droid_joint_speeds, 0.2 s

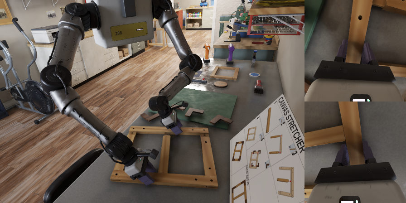R joints 56 34 -97 60 101 -23 142, 602 -229 24, 35 43 -83, 77 -64 0, 39. L joints 38 8 -84 79 14 -97 -55, 442 35 25, 33 41 -85, 77 -63 0, 39. Torso joints 524. Camera 1041 -433 615, -76 42 -49, 52 85 -8

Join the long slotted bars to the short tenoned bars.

[0.00, 0.00, 0.00, 0.00, 0.00, 0.00, 0.00, 1.00, 0.01, -0.03, 0.00, -0.03, 0.00, 0.01, -0.01, 1.00, 0.000]
